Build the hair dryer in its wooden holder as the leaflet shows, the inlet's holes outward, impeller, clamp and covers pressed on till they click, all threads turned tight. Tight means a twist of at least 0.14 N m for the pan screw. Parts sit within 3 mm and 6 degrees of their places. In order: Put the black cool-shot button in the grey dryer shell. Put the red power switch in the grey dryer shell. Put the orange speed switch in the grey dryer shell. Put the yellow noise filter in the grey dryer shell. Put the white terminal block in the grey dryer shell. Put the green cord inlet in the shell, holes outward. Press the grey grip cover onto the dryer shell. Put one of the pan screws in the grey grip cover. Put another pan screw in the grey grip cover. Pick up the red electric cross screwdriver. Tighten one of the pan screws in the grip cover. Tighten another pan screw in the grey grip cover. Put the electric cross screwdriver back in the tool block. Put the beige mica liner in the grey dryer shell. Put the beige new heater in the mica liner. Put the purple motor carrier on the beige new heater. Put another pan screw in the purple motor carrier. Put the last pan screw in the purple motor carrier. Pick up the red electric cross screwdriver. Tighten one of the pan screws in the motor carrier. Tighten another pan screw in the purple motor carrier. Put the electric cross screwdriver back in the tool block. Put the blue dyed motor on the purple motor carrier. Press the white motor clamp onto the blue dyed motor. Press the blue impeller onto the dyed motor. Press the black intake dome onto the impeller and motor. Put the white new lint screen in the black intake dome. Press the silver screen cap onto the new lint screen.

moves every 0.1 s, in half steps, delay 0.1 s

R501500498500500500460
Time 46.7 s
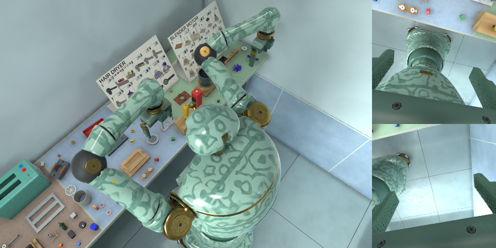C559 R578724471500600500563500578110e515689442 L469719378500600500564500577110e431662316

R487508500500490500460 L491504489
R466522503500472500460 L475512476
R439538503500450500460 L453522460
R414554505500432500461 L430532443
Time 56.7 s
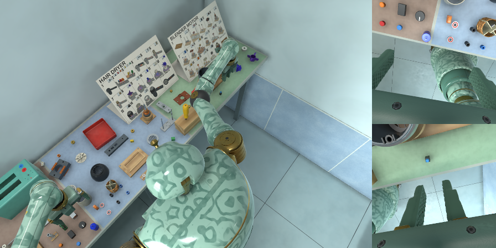C559 R544773480500600500566500575025e509738421 L387748305500600500566500575110e384696232

hold
R506506502 B500500500
R503518500
R500534497
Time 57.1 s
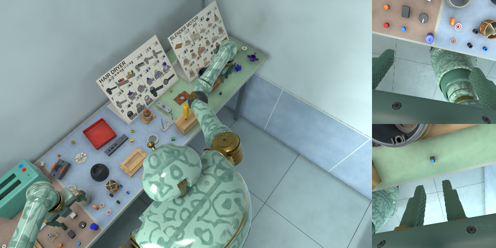C559 R543773480500600500566500575025e507738420 L386748304500600500566500575110e382696231

R504560498
R509576502
R507568501
R504548498
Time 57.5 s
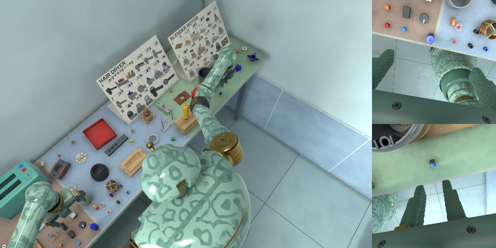C559 R543785479500600499566500575025e510746418 L386748303500600500566500576110e382696231

R498498499
hold
hold
hold
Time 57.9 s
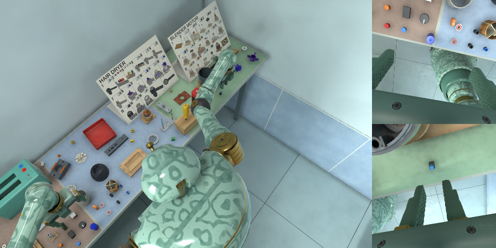C559 R543787479500600500566500575025e510747417 L386748303500600500566500576110e382696231

hold
R501480498
R501460498
R500440500
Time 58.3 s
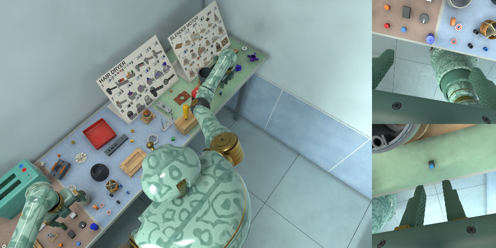C559 R543784479500600500566500575025e510746418 L386748303500600500566500576110e382696231

R500428500
R501422498
R501422498
R501422498
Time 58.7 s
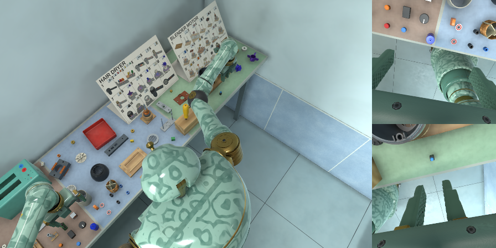C559 R543769479500600500566500575025e507736421 L386748303500600500566500576110e382696231

R501426498e487424510
R501436498e489430507
R500450500
R500474500
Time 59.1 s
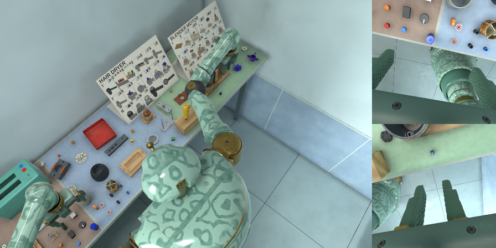C559 R543754479500600500566500575025e504721423 L386748303500600500566500576110e382696231

R500492500
hold
hold
R503498497498502499500
R514498493497506495500
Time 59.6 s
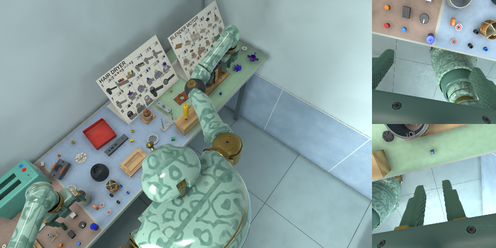C559 R543752479500600500566500575025e504719423 L386748303500600500566500576110e382696231

R530494483492514488500
R550488471485526477500e507494504
R568478458481536466500e509492505
R583466446477544455500e513498503
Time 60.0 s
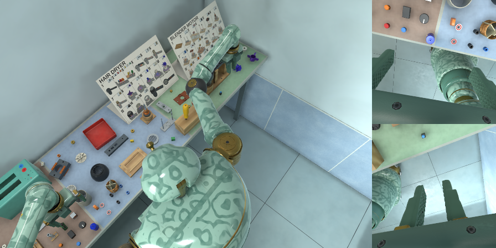C559 R551750475512599491576497565025e505718423 L386748303500600500566500576110e382696231

R593448434476552444500e516496506
R598430425476558434500e518494507
R594408420476560426500e521494506
R586388418476560418500e522496505
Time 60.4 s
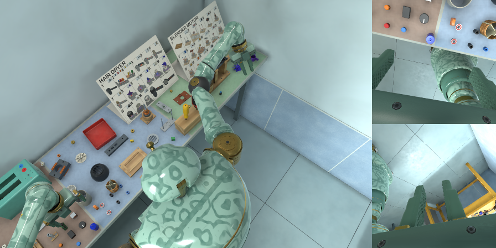C559 R571738461543583464588469535025e508717424 L386748303500600500566500576110e382696231

R572372419479558413500e522496505
R552362427481552409500e519494505
R534358437483546411500e520496504
R515362447483538414500e519494505
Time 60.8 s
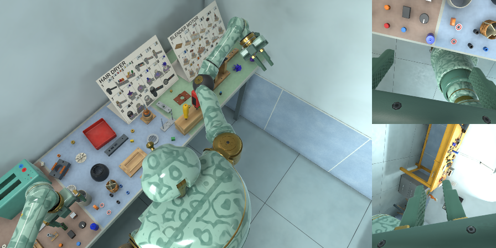C559 R585710445562540433561422510025e513715426 L386748303500600500566500576110e382696231

R500372459483532419500e517496504
R489388473484524428500e515498504
R484406482485518439500e513500503
R483428489488514454500e512498502
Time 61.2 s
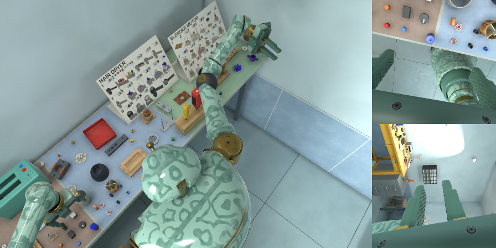C559 R584685437557498418512401511025e516714427 L386748303500600500566500576110e382696231

R487454494491508470500e507498504
R494478498496504483500
R498492499
hold
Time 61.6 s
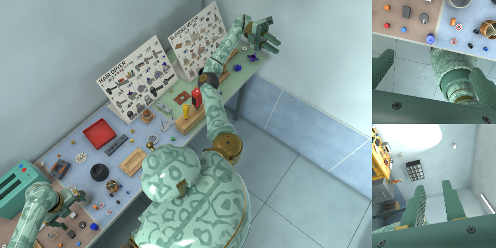C559 R582676436550483415493401515025e518714427 L386748303500600500566500576110e382696231

hold
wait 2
R498498499498500499500
R497496497497502495500
R494492495493506489500
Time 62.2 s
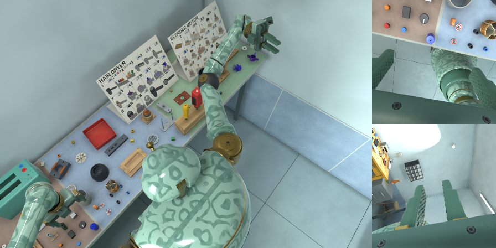C559 R582676436550482415493402516025e518714427 L386748303500600500566500576110e382696231

R489486494490512481500
R484482494483516473500
R477478497481518466500
R466476498476520460500
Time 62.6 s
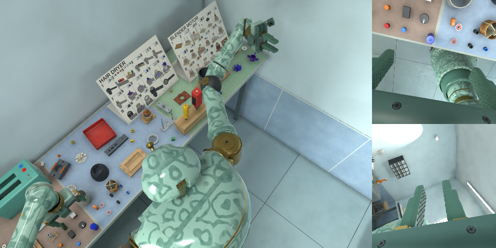C559 R579673435538467414479406527025e521719427 L386748303500600500566500576110e382696231

R455474502473524454500e534550497
R445476507471528447500e539548493
R435482514469530441500e549552491
R423490525468530435500e557556484
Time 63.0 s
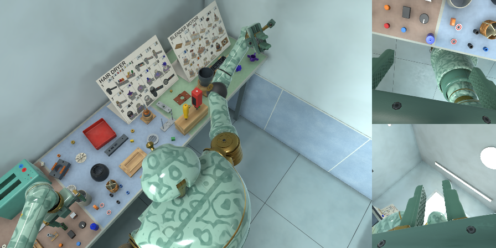C559 R568668436505441419455426551025e528730426 L386748303500600500566500576110e382696231

R411502533465532430500e564552485
R403518542464534424500e569548479
R400536550465536420500e576540474
R400558555465536417500e578532471
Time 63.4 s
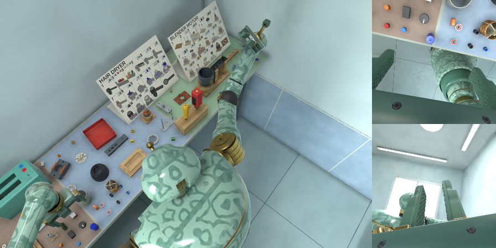C559 R549670444454434441442472577025e541741423 L386748303500600500566500576110e382696231

R405582559466536412500e581524468
R414604561467536411500e581514468
R429622561471536409500e578502468
R449636556472534408500e574492470
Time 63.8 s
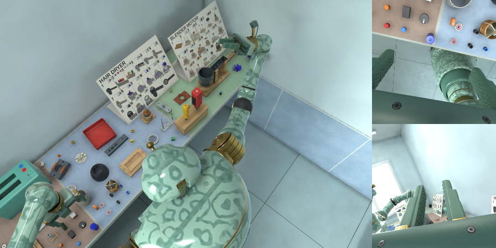C559 R529689457409469473464525590025e557747416 L386748303500600500566500576110e382696231

R471646548475530407500e568484471
R490650541478528410500
R511646534483526411500
R528638526486522413500
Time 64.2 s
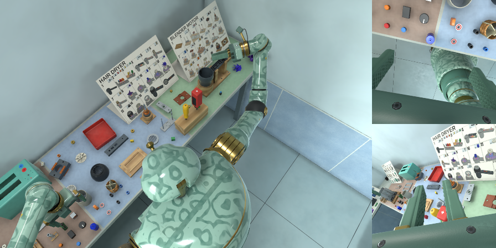C559 R524721467405531494511550586025e572744410 L386748303500600500566500576110e382696231

R543628517488518417500
R552614512491516423500
R558598509494512428500
R560582505496508432500
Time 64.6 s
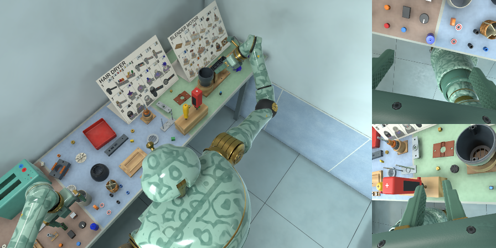C559 R534748470439579500550539578025e581736407 L386748303500600500566500576110e382696231

R557568503498506439500
R554554500499504448500
R548542501498502455500
R541532500500500462500
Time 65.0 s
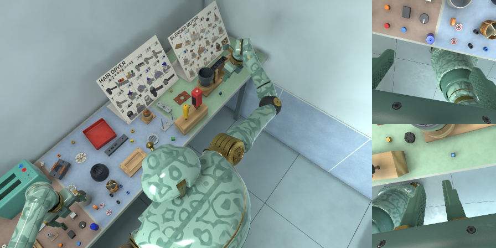C559 R546762471478597500565515575025e583730407 L386748303500600500566500576110e382696231

R531524500501500470500
R524514499501500477500
R516508500500500484500
hold
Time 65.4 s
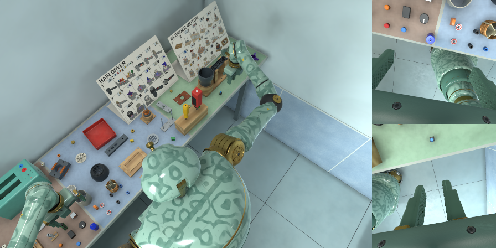C559 R552766471499600500566501575025e584727407 L386748303500600500566500576110e382696231

hold
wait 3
R501498498
hold
hold
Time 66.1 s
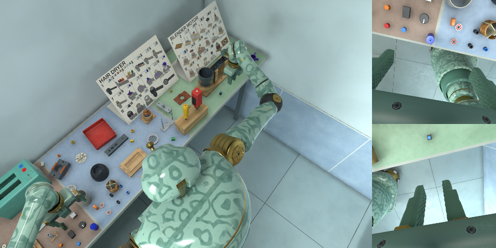C559 R553767471500600500566500575025e584726408 L386748303500600500566500576110e382696231

hold
R492518506
R483538514e491488511
R480546518e489484514
R479548516e486486514
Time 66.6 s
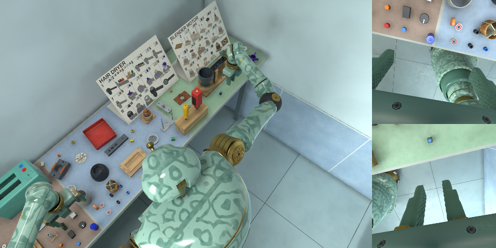C559 R551771473500600500566500575025e583725409 L386748303500600500566500576110e382696231

R479546516e484488513
R480546515502498501500e483472517
R483546514
R484546513500500500500
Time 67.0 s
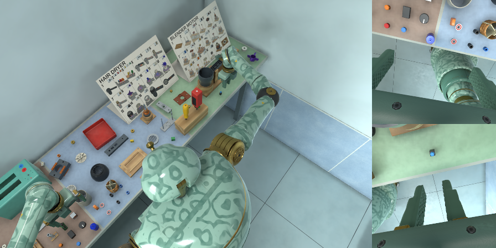C559 R546781476500600500566500575025e579721412 L386748303500600500566500576110e382696231

R486542514
R488540511
R492526504500500503500
R497510500
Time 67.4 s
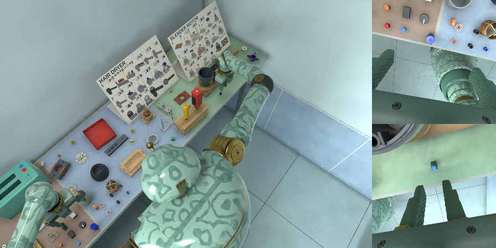C559 R544790479501600500566499575025e571708418 L386748303500600500566500576110e382696231

hold
hold
R496520507500504500500
R493544515500508500500
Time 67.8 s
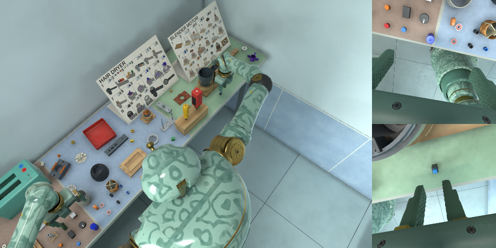C559 R543792479500600500566500575025e570708418 L386748303500600500566500576110e382696231

R493550512500510500500
R494544508
R497540503
R499534502e473508511
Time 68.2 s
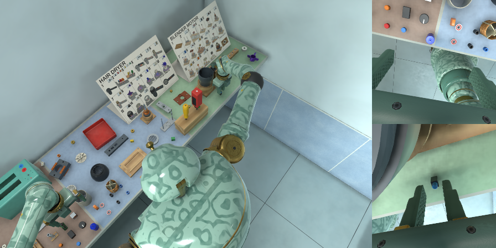C559 R542801481500600500570500571025e562710422 L386748304500600500566500576110e382696231

R502520501500502500500
hold
hold
hold
